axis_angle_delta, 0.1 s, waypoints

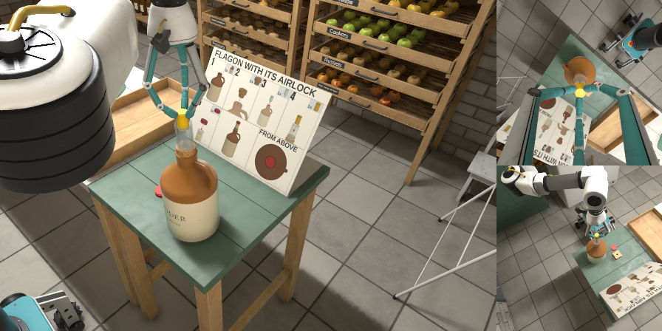R 529 -293 337, 2 1 -100, -20 98 0, 18, tips 0 -13 199, 14 8 198, -15 8 199. Base. Camera 183 -788 716, 56 51 -66, 69 -72 3

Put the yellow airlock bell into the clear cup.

position: -0.1 0.0 -1.3; rotation: 0.60 0.80 -0.03 0.8; gripper: 0.3; thumb: 0.0 0.7 -0.2; index: -1.0 -0.5 -0.3; middle: 1.1 -0.6 -0.4
base: 0.0 0.0 0.0
